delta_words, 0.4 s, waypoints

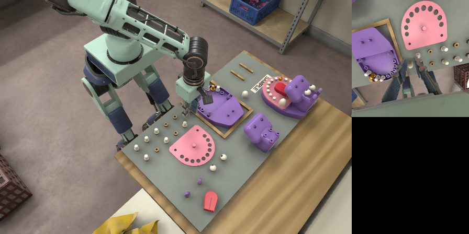R 56 780 515, 1 100 1, -71 1 -71, 26. Base. Camera 865, 0 85 53, 100 0 0

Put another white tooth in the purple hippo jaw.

R left 80 down 9 near 90 tipaway 0 B500500500
